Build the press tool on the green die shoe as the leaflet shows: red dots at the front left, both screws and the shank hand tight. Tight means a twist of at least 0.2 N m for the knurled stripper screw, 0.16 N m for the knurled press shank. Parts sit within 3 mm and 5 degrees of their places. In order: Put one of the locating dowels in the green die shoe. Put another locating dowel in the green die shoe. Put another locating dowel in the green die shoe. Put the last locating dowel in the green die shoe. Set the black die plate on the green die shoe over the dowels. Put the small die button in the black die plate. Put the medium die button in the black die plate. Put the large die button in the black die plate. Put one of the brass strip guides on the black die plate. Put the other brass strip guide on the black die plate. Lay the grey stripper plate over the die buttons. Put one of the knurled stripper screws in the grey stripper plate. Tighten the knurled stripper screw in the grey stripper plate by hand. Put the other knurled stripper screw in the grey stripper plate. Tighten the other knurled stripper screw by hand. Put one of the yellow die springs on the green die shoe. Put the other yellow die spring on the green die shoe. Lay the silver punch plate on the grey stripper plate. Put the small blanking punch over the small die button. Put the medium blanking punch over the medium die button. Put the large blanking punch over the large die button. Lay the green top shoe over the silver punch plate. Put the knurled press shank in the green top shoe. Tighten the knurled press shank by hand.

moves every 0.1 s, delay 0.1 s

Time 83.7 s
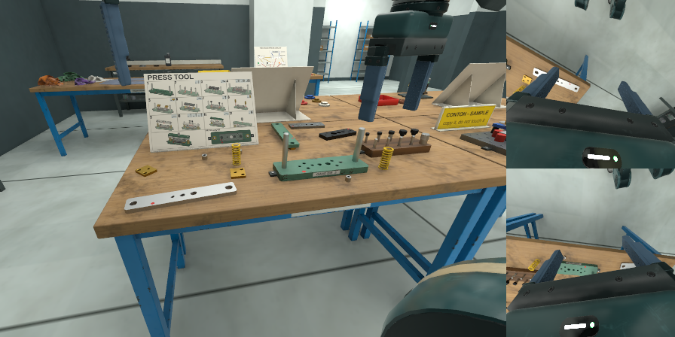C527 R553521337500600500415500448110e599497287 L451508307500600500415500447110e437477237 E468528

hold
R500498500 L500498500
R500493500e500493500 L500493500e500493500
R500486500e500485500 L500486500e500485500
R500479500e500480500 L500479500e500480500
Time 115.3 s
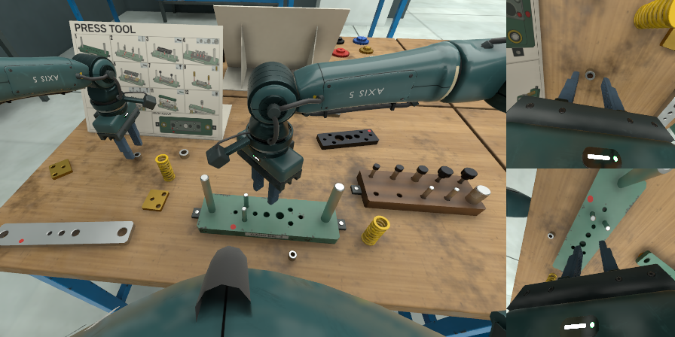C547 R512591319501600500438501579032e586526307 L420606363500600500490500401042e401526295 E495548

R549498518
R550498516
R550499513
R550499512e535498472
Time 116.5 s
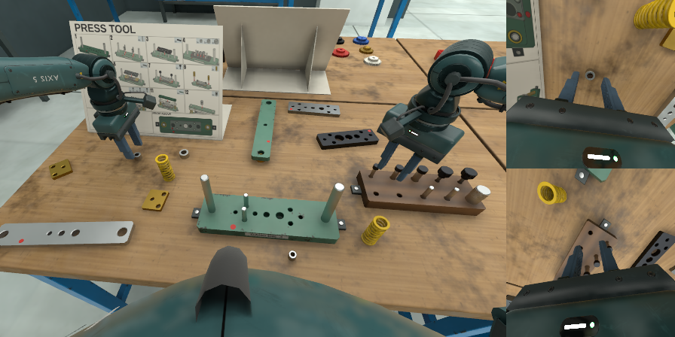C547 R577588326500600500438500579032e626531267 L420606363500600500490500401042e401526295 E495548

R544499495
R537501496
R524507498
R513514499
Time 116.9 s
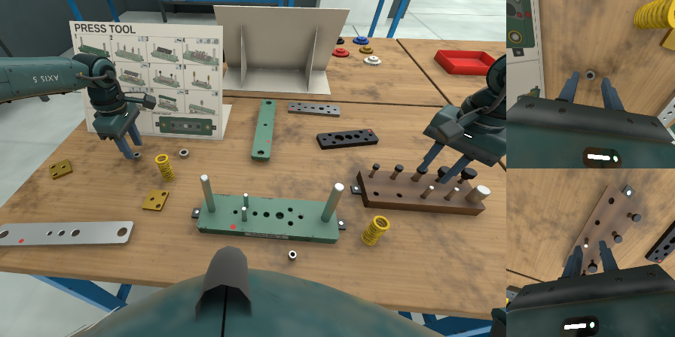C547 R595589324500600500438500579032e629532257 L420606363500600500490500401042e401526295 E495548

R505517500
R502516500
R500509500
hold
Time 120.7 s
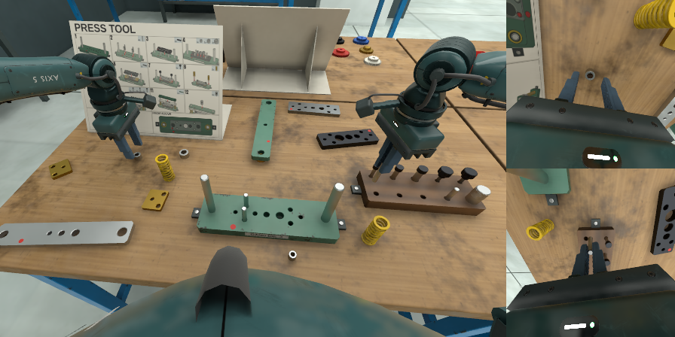C547 R565589330500600499498501600008e619529280 L420606363500600500490500401042e401526295 E495548

R470499498500518501500e487494517
R469499497500518501500
R470498495500518500500
R470498493500518500500
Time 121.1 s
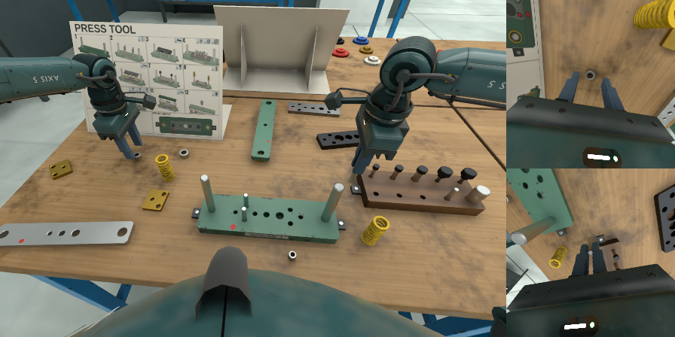C547 R553589330500600499521501598008e614527286 L420606363500600500490500401042e401527295 E495548

R470499491500518500500
R470499489500518500500
R470499488500519500500
R471498488500518501500
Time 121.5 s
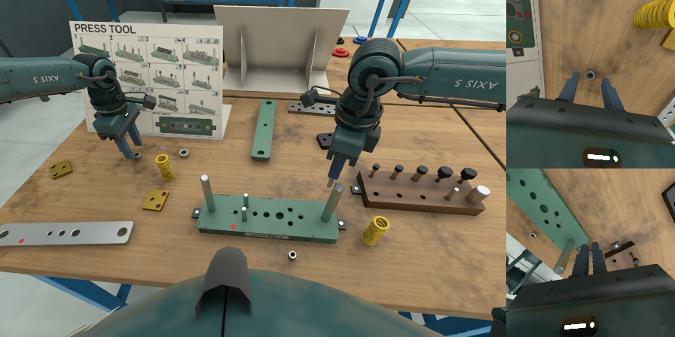C547 R539588325501600499550500586008e605526295 L420606363500600500489500401042e401527295 E495548

R471498487500518501500e480493514
R471499487500518500500
R473499488500517500500
R476500489500515500500
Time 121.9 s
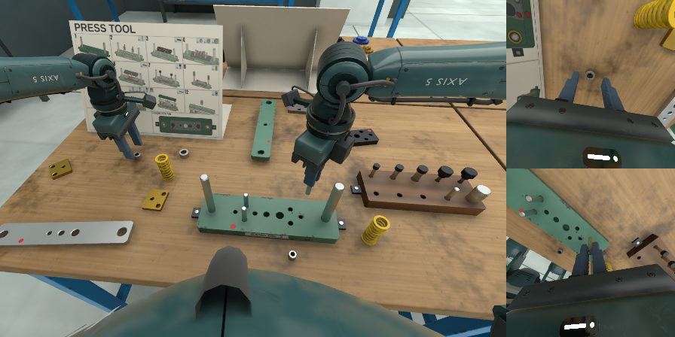C547 R528587321501600500569500572008e599524299 L420606363500600500489500401042e401526295 E495548

R483507492500511500500
R490515496500506500500
R497517499
R500515500
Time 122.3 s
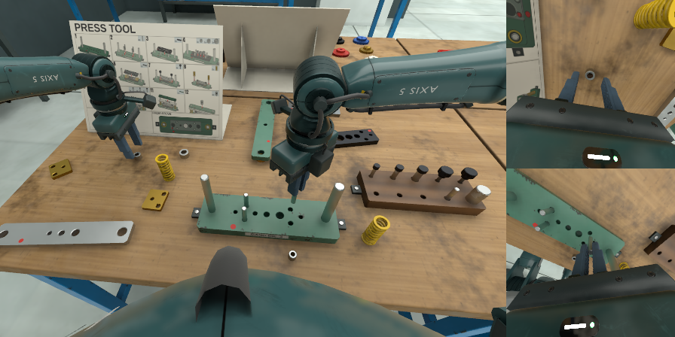C547 R521591318501600500578499562008e593525304 L420606363500600500489500401042e401526295 E495548

R500509500
hold
hold
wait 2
R500503500
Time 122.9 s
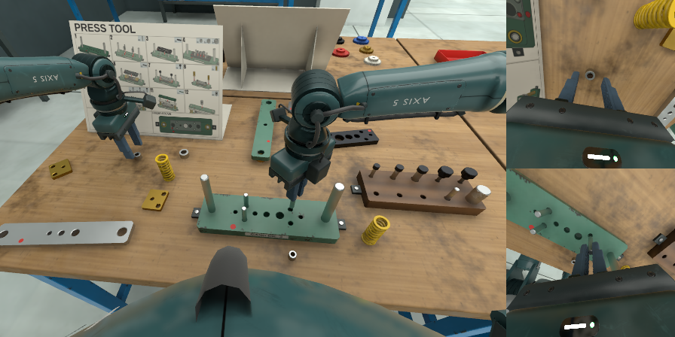C547 R521594318501600500578499562008e592527304 L420606363500600500489500401042e401526295 E495548

R499507501
R499509501
R499510500
R500510500
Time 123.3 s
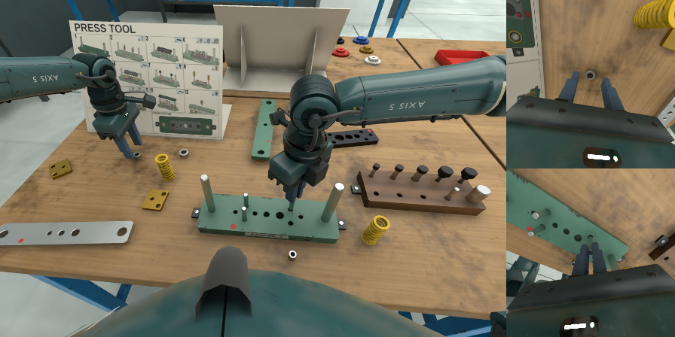C547 R521597318501600500578499562008e592529305 L420606363500600500490500401042e401526294 E495548

R500509500
R500508500
R500507500500501500500
R500505500
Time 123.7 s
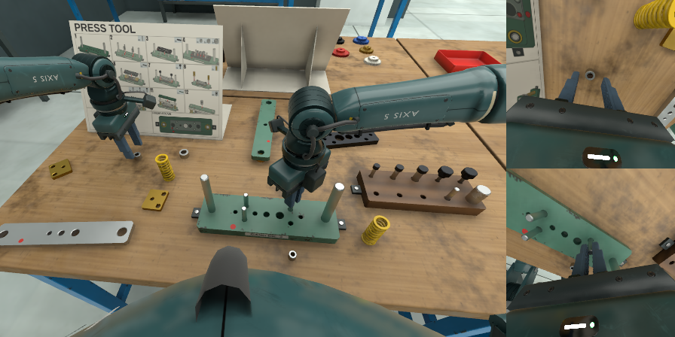C547 R521601318501600500578499562008e591530305 L420606363500600500490500401042e401526295 E495548

hold
hold
R500502500500500500512
hold
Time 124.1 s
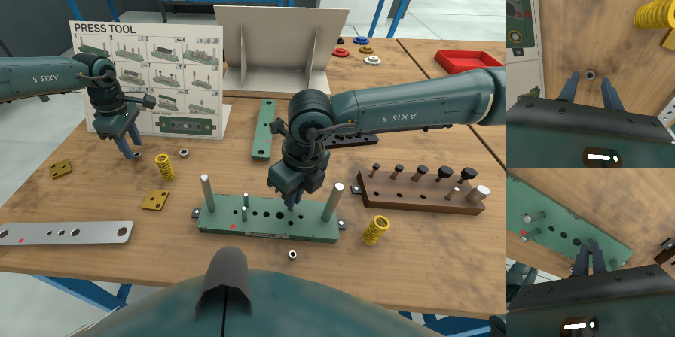C547 R521602318502600500579499562015e591531305 L420606363500600500490500401042e401526295 E495548

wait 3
R500500500
hold
hold
R500494500
R500486500500500500512
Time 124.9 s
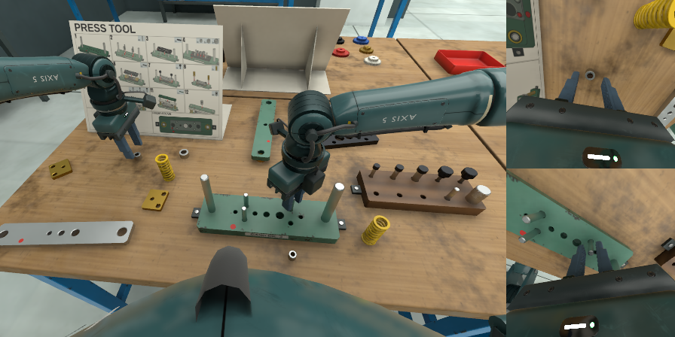C547 R521602318501600500579499562020e591530305 L420606363500600500489500401042e401526295 E495548

R501478500
R504474501500501500500
R511481504500505500500
R520491508500509500500
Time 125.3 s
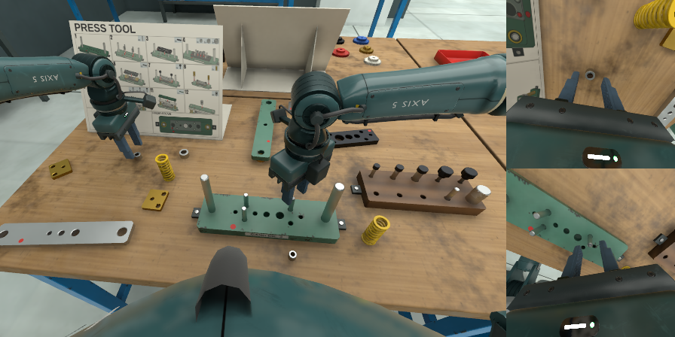C547 R522593319501600500580499561032e594526303 L420606363500600500490500401042e401526295 E495548

R531497511499513500500e524496484
R539498514500516500500
R541498515500518500500
R542498514500518500500
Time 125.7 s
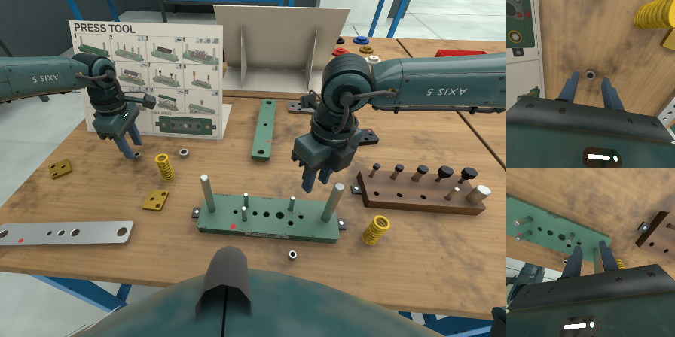C547 R536591323500600500590500543032e605526295 L420606363500600500490500401042e401526295 E495548

R542498513500518500500
R543498512500518500500
R543498510500518499500
R543498508500518499500
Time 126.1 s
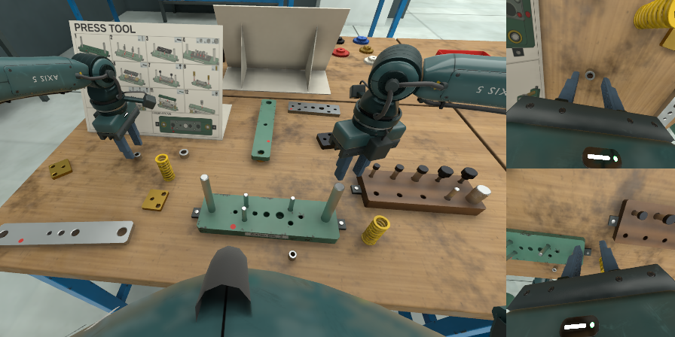C547 R555590328500600499599500517032e616527284 L420606363500600500489500401042e401526294 E495548

R542498504500518500500
R542498502500518500500e517500474
R543498500500518500500
R543498497500518500500
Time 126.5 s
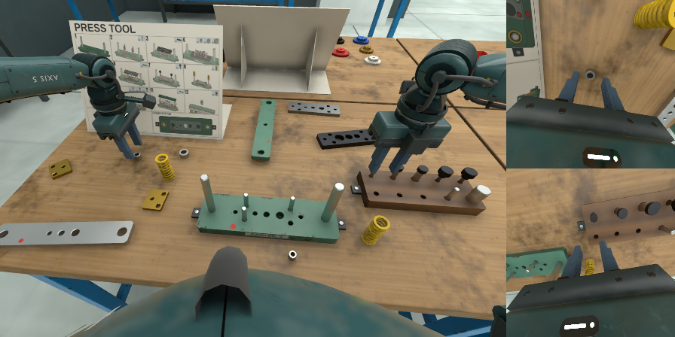C547 R571590329499600499600500493032e621528275 L420606363500600500490500401042e401526295 E495548

R544498495500518499500
R544498493500518499500
R544498492500518500500
R543498491500518500500
